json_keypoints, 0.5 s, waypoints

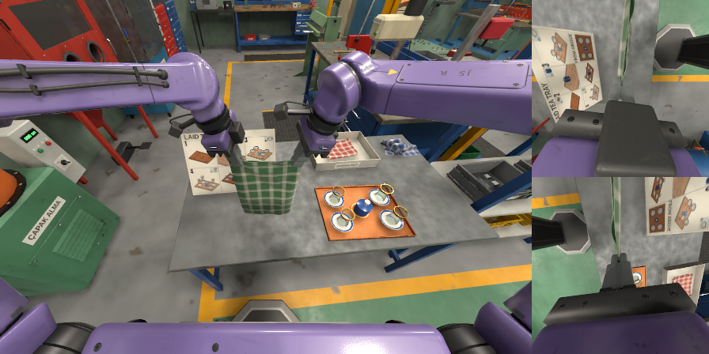R 458 -81 1214, 12 24 -96, 98 13 15, 3. L 459 76 1214, 12 -21 -97, -98 13 -15, 3. Base. Head 0 50. Camera 127 0 1542, 64 0 -77, 0 -100 0
{"right": {"points": [443.6, -110.0, 1330.0, 446.8, -82.9, 1212.6, 468.9, -79.9, 1216.0]}, "left": {"points": [443.7, 101.4, 1330.9, 447.4, 77.6, 1212.8, 469.6, 74.7, 1216.2]}, "base": [0.0, 0.0, 0.000], "head": [0.002, 0.872]}

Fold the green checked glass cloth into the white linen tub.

{"right": {"points": [442.6, -110.9, 1329.8, 447.0, -83.6, 1212.6, 467.1, -81.1, 1215.7]}, "left": {"points": [444.6, 99.7, 1331.6, 449.2, 75.6, 1213.7, 468.9, 72.9, 1216.8]}, "base": [0.0, 0.0, -0.226]}
